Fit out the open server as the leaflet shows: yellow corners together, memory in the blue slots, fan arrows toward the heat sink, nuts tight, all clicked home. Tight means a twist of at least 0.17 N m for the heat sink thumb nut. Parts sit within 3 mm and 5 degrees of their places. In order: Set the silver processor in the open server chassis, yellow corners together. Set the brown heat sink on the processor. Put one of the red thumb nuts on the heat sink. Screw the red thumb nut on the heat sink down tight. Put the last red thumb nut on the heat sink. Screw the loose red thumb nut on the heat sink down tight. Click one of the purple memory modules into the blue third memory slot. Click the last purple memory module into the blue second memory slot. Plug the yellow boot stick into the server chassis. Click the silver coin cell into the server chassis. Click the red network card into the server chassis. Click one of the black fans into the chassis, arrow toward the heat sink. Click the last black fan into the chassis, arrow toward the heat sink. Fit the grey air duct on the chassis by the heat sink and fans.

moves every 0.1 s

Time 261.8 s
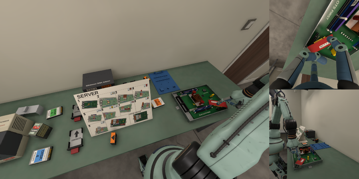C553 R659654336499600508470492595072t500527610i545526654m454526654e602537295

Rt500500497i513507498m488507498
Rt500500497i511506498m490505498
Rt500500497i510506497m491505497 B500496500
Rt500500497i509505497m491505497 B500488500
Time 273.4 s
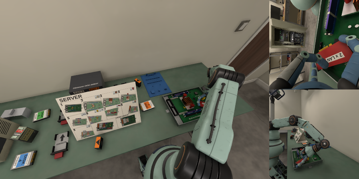C553 R634659334484550415521586547106t500528600i563542638m431540647e601585326

R500495500
R500494500
R500493500
R499492499t500500501
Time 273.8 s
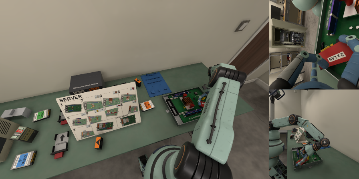C553 R634657334484550415521586547106t500528600i563542638m431540647e600583326

R499492499
R500493500t500500501
Rt500500501
Rt500500501
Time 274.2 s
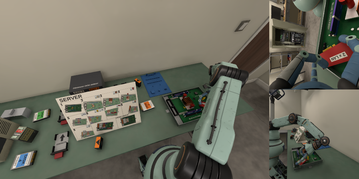C553 R634654334484550415521586547106t500528601i563542638m431540647e600580326

R500500500t500500501
hold
Rt500500498i497495505m498501500
Ri494491508
hold
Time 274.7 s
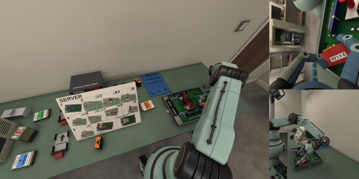C553 R634654334484550415521586547104t500528600i561537644m429541646e600580326

Ri499497505
Ri504501502
Ri506503500
Rt500500501i505503500
hold
Rt500500501
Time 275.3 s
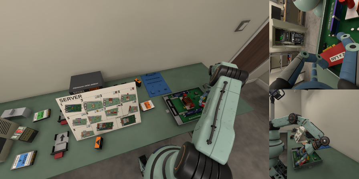C553 R634654334484550415521586547108t500528601i566538647m429541646e600580326

Rt500500501
Rt500500502
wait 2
R498502501506504497500t500500498
R496503502512508495500t500500497
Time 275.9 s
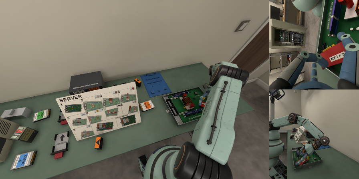C553 R634655334483553417523584549108t500528602i566538647m429541646e600578325

R496503501514510494500
R496503501513509494500
R497502501508505496500
hold
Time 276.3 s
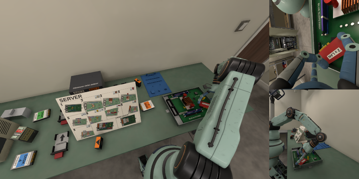C553 R632656335479568430535572559108t500528600i566538647m429541646e600568322

Rt500500501
hold
Rt500500502
R501502499501500501500
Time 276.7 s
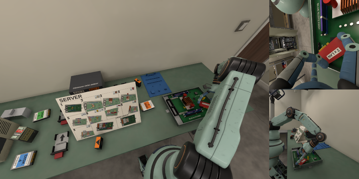C553 R632657335479568430535572559108t500528601i566538647m429541646e600568322

R501504499501500502500
R500505499t500500501
R500505499
R500505500t500500498
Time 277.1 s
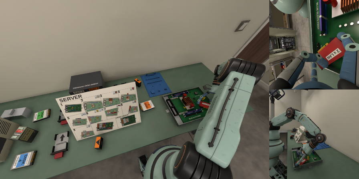C553 R632659335478568430534572560108t500528603i566538647m429541646e600569321

R500504500
R500503500
R500502500
R500502500
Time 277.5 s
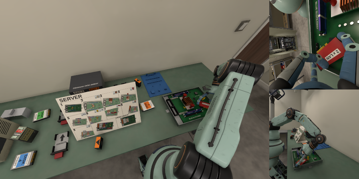C553 R632660335478568430534572560108t500528600i566538647m429541646e601570322

R500502500
Rt500500501
hold
Rt500500501
Rt500500501
Rt500500501i501500500
R501500500t500500501
hold
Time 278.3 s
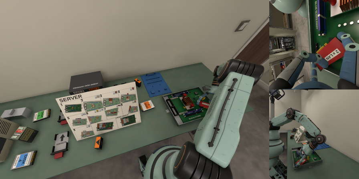C553 R632660335478568430534572560109t500528602i567538647m429541646e601570322

R502500499t500500498
R502500499i499500500
R502500499
hold
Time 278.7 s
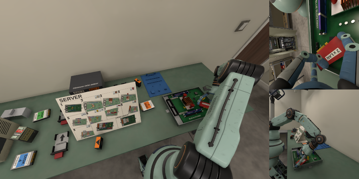C553 R633660335478568430534572560109t500528600i567538647m429541646e601570322

R501500499
hold
Rt500500501
hold
Rt500500501
Rt500500501
R501500499t500500501
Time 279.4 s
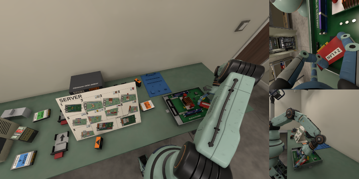C553 R633660334478568430534572560108t500528601i566538647m429541646e601570321

R502500499t500500501
R502500499
Rt500500498
hold
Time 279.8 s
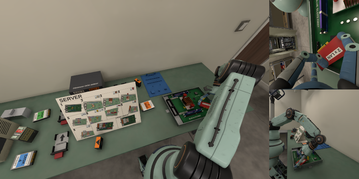C553 R634660334478568430534572560108t500528601i566538647m429541646e602570321

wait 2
Rm506496501
Rm509495502
Rt500500501m509495501
Rm509495500
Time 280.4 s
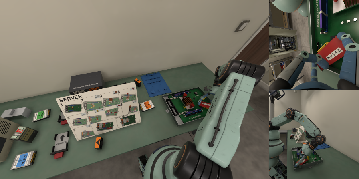C553 R634660334478568430534572560102t500528600i566538647m437537648e602570321

Rt500500502m509495500
Rm509495499
Rm509494499
Rm510494499
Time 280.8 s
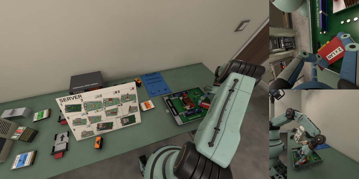C553 R634660334478568430534572560096t500528602i566538647m445531647e602570321

Rm513494498
Rt500500498m516495498
Rm518496498
Rm520499498
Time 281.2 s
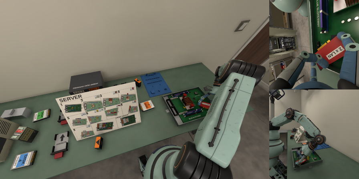C553 R634660334478568430535572560091t500528601i567538646m450525645e602570321

Rm501504501
Ri499501501m492507502
R498500502m489508501
Rt500500501m486510499
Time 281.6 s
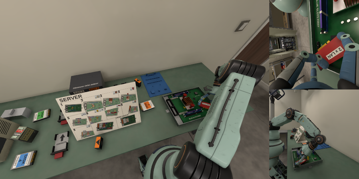C553 R634660334478568430535572560096t500528600i566538647m444530647e602570321

Ri501500499m484509496
Rt500500501m489505498
Rt500500501i502501498m497500500
Rt500500501i501500499m502498501
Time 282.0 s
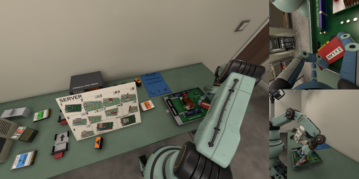C553 R634660334478568430534572560107t500528601i566538646m430538645e602570321

Rm504499502
hold
Rt500500499i500500501m501501501
Rt500499498
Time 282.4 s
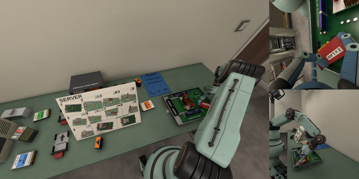C553 R634660334478568430534572560105t500528602i567538646m434537646e602570321

hold
R500499500i499500500
R500497500
R500493500
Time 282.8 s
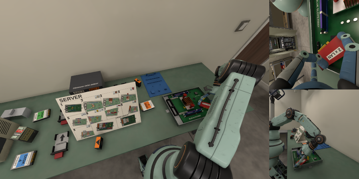C553 R634660334478568430534572560104t500527600i566538647m433537647e602570321

R500486500t500501500
R500480500t500501501
R500476500
R500475500t500500502m500501500
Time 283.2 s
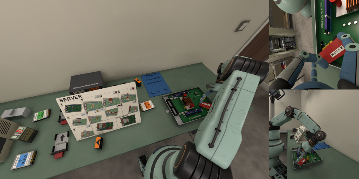C553 R634652334478568431534572560105t500528601i566538647m433537647e600565320

R499484500
Rt500500501
R500500500
Rt500500498
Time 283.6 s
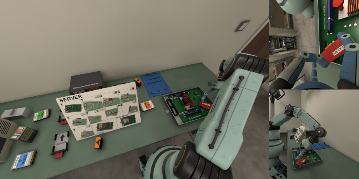C553 R634648334478568430534572560105t500528603i566538647m433538646e600563319

hold
B499497500
B497492500
B495487500
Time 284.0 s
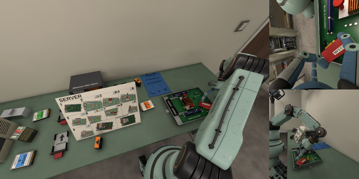C553 R634647334478568430534572560105t500528601i566538647m433538646e601563319

B494482501
B492477501
Rt500500501 B490472500
B489469500
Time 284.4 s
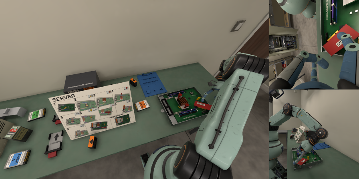C553 R634648334478568430534572560105t500528601i566538647m433538646e600563319

Rt500500501 B488467501
Rt500500501 B488465501
B487464501
B487464501
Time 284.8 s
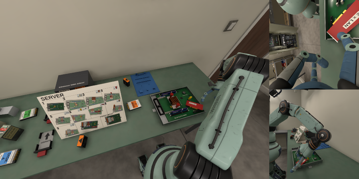C553 R634648334478568430534572560105t500528602i566538647m433538646e600563319

Rt500500498 B487464501
B488465500
B488468500
B489471501
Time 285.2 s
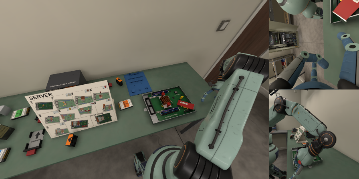C553 R634648334478568430534572560105t500528600i566538647m433538646e601563319

B491474501
B493479501
Rt500500501 B494484500
B496489500
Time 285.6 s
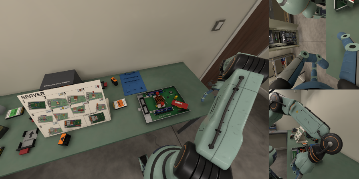C553 R634648334478568430534572560105t500528600i566538647m433538646e599563319

Rt500500501 B498494500
Rt500500501
Rt500500501
Rt500500501
